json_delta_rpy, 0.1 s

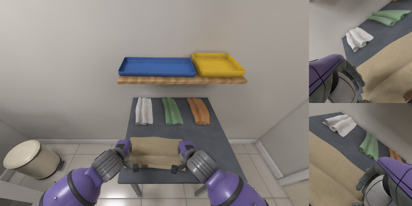R 355 -128 52, 0 0 -100, 100 0 0, 25, tips 15 27 124, 21 67 125, 4 67 125, -12 68 122. L 360 126 51, 0 0 -100, -100 0 0, 27, tips 15 -26 124, 21 -68 125, 4 -68 125, -13 -68 122. Base. Head 0 45. Camera 131 0 631, 71 0 -70, 0 -100 0

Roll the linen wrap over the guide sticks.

{"right": {"position": {"x": 0.6, "y": 0.0, "z": -1.5}, "grip": 0.32, "middle": {"middle_x": 0.0, "middle_y": 1.0, "middle_z": 0.0}, "ring": {"ring_x": 0.0, "ring_y": 1.0, "ring_z": 0.0}}, "left": {"position": {"x": 0.0, "y": 0.1, "z": -1.6}, "grip": 0.36, "thumb": {"thumb_x": 0.0, "thumb_y": 0.9, "thumb_z": 0.0}, "index": {"index_x": 0.0, "index_y": -1.5, "index_z": 0.0}, "ring": {"ring_x": 0.0, "ring_y": -1.1, "ring_z": 0.0}}}
